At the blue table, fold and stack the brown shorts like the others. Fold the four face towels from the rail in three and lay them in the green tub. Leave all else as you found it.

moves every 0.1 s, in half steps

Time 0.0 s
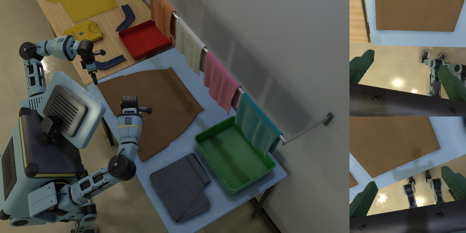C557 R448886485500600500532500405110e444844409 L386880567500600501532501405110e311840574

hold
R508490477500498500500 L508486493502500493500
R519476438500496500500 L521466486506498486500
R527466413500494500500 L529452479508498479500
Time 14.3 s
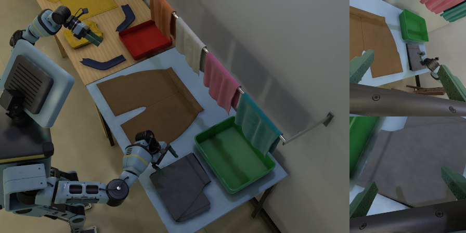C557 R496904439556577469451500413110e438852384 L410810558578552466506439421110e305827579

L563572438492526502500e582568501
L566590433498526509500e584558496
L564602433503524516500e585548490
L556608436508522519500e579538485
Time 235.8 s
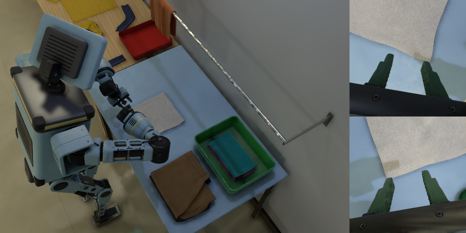C557 R458912499531593519580464548049e483839428 L433912543532593519420537453049e378841597

R543504527489500520504 L548502523487500520504
R548512528489500520500 L549512525489500520500
R548512528489500520504 L549512525489500518504
R545510526489500520500 L548512523489500518500
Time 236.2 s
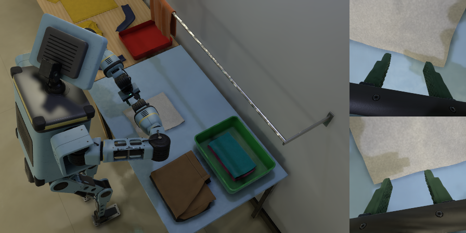C557 R469914506517598510584481550057e483837430 L443914548517598510416520450057e381839596

R545512526489500518503 L548510523489500520503
R545512526489500518500 L548512523489500520500
R545514525490500517506 L547514524490500517506
R535530521494500514500 L535530519493500512500
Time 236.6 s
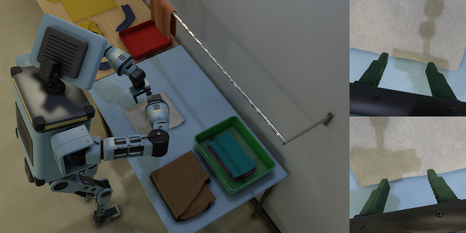C557 R478917511503600502586496551066e482838436 L454917553503600502414503449066e388840591

R521544515495500510500e488522531 L524544512496500507500
R508532506 L512534505497500505500
R505508503
hold
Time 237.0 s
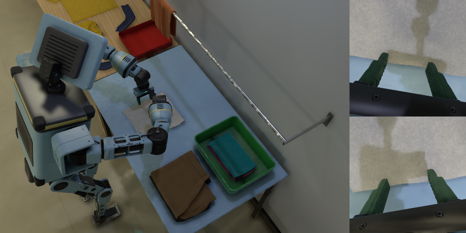C557 R480922513500600500586500551066e480842440 L456923554499600500414499450066e391844588

hold
hold
hold
R501514498501500498503 L500514500501500498503
R503528497501500498504 L499526498503500495504e501506496
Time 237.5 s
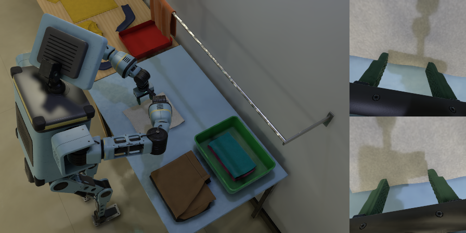C557 R480923513501600501586499551069e480842440 L456924554500600500414500449069e391844588

R503534497501500498500 L499532496
R506528498503500495500 L504528499501500496500
R503526497 L500526500501500498500
R499518498 L499516498
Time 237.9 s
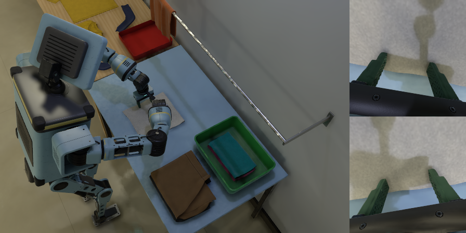C557 R481930512503600502586497551070e479846440 L456930554503600501414503449070e391847586

R500514500 L499514498
R500514500 L500514500
R500510500
hold
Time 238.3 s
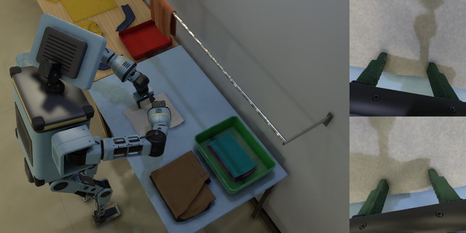C557 R481932512503600502586496551070e478847440 L456931554503600502414504449070e391847586

hold
R500506500500500500490 L500510500500500500490
R500506500500500500490 L500508500500500500490
R500506500500500500490 L500508500500500500490
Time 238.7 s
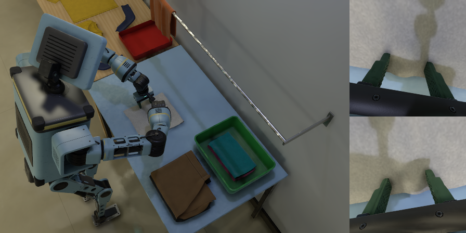C557 R481932512504600502586496551058e478847440 L456931554503600502414504449060e391848586

R500506500500500500490 L500508500500500500490
R499506498500500500490 L498508501500500500490
R499506498500500500490 L498508501500500500490
R501506498500500500490 L498508501500500500490
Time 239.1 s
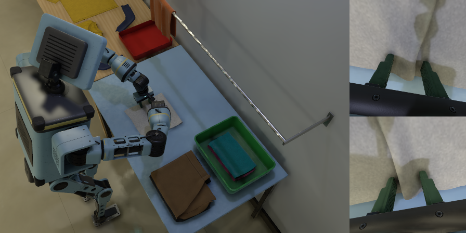C557 R481932512504600503586495551038e478847440 L456931554504600502414505449041e391848586

R499506498500500500490 L498508501499500498490
R499506498499500498490 L498508501501500498490
R499506498499500498490 L498508501502500499490
R499506498500500500490 L498508501502500499490
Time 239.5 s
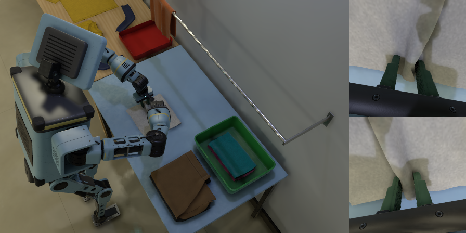C557 R481932512506600504586493551019e478847440 L456931554506600503414507449022e391847586

R499506498500500500490 L498508501502500499490
L498508501500500500490
R499506498500500500496
R499506498500502500493 L496508501500500500494
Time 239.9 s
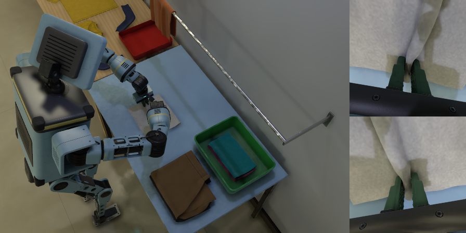C557 R481932512507600504586492551011e478847439 L456931554507600504414508449008e390847586

R499506498500502500493 L496508501500500500494
R499506498500500500494
R499506498498500501495
hold
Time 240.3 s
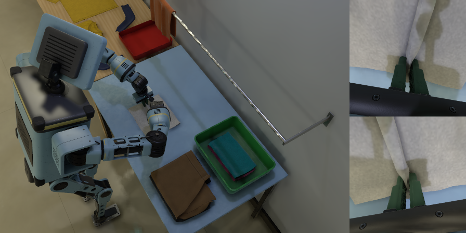C557 R481932512507600504586492551008e478847439 L456931554508600504414508449008e390847587

hold
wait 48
R501472496502500499500 L498476501502498499500
R501436496501498498500e518460482 L499444498
R503420497503498495500e516450485 L502426499503498497500e499456517
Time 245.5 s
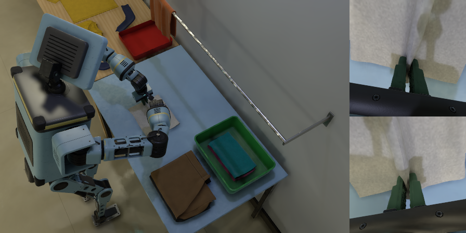C557 R482925512508600505585490551008e480842437 L456925554508600505415509449008e390844588

R499428496501500496500e512456484 L499428498503500497500e496456516
R501430498501500498500e510460485 L499430498501500498500e496460514
R501432496501500498500e510462485 L499432496501500498500e495464512
R501432498503500495500 L501432498503500495500e495464510
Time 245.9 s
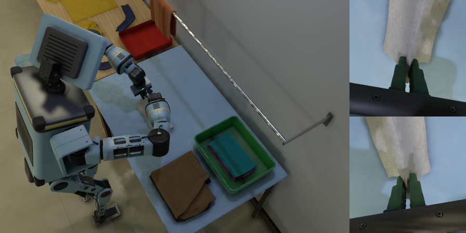C557 R481909511511599507585487552008e483833434 L456909553511599507415513449008e389835592

R501430498503502495500 L501430498503500495500e496462509
R499432496503502495500 L499432498503500497500
R501436496501500496500 L499436496503498497500
R503440495503494495500 L495440489503494495500
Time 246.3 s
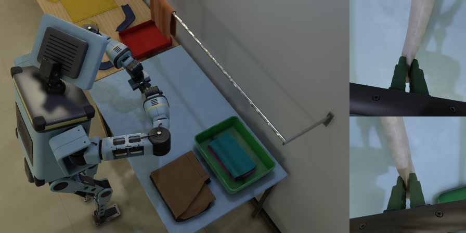C557 R482894510515599509584483551008e484825431 L456894552515599509416517449008e388827594

R499452490505490494500 L487452483504492493500
R499456488506490492500 L486456479504490493500
R501454489506490492500 L485456477504488493500
R501456489504490493500e500470477 L483456478507488494500
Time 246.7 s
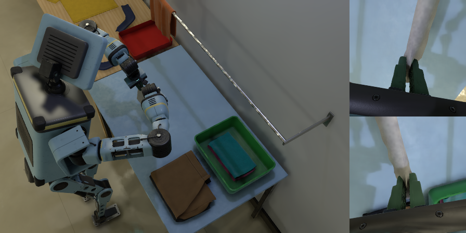C557 R482883508519597514579476556008e485820425 L453883548519597513421523443008e387822594

R499458490504490493500 L486458479507490494500
R499470488505490494500 L487470477505490494500
R497486484505488494500 L484486473503488495500
R499490484505488494500 L486488473505488496500
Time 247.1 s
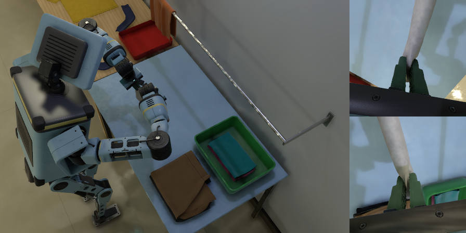C557 R481876505522596519573471562008e485816420 L450877543522596519427529438008e389818592

R500488485505490494500 L486488473505490496500e518484484
R500488485505490494500 L485490471505490496500
R498490486503490495500 L486490473503490497500
R500494492501492498500 L492494486501492498500
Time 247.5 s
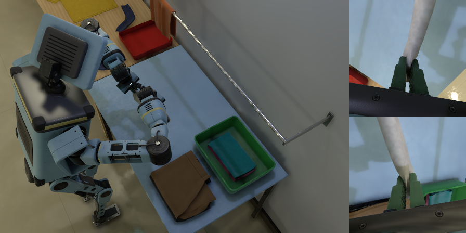C557 R481874502524594524567466566008e485815414 L447874537524594524433534434008e393816589

L497500497
hold
hold
hold
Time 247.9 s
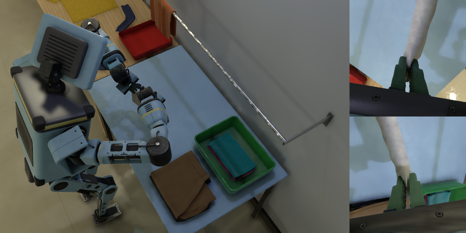C557 R481874502524594524566466567008e485815413 L446874536524594524434534433008e394816589

B501498499
L500500500 B503495497
B506490495
B509486492
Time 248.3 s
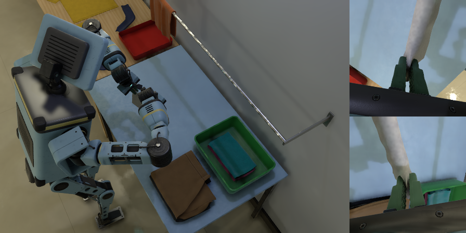C557 R483874500524594524566466567008e486815411 L449874534524594524434534433008e397816587

B512482490
B514478488
B516474486
B518471484
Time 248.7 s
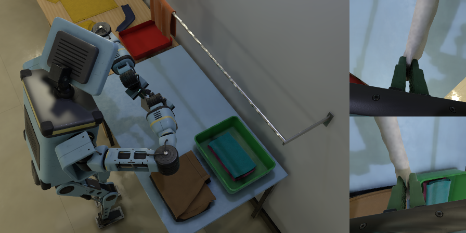C557 R494874490525594523569466564008e494815402 L461874526525594523431534436008e411816580

B519469483
B520467482
B521465480
B523463479
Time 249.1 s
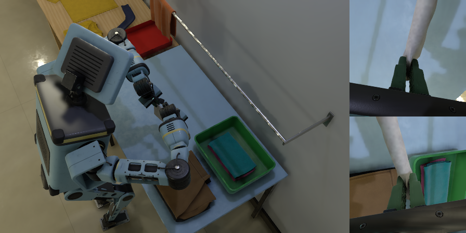C557 R510874474526594522572466560008e505815386 L480874512526594522428534440008e432816569

R501500498 B523463480
B523463480
B523463479
B522463480
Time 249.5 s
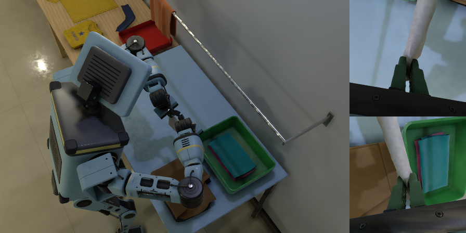C557 R528874455527594520576466556008e517815367 L499874495527594520424534444008e456816555

R500500500502502499500 B521464481
B520467482
B519469482
B518472484
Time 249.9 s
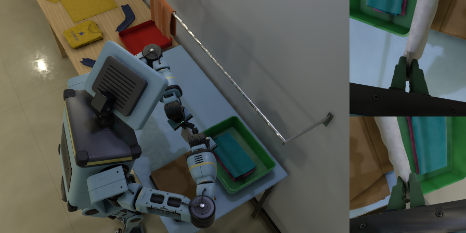C557 R542874437529594519579466550008e526815350 L516874478528594518421534449008e476816541

B516475486
B514479488
B511482490
B508486493
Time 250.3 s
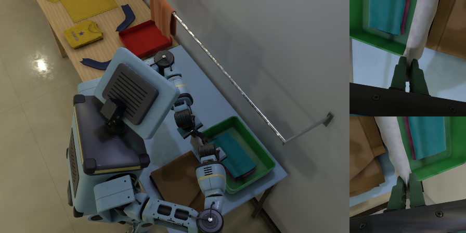C557 R552874425529594518581466547008e532815338 L527874467529594517419534452008e489816531

B506490495
L498500501500502500500 B504495497
L499500502
hold
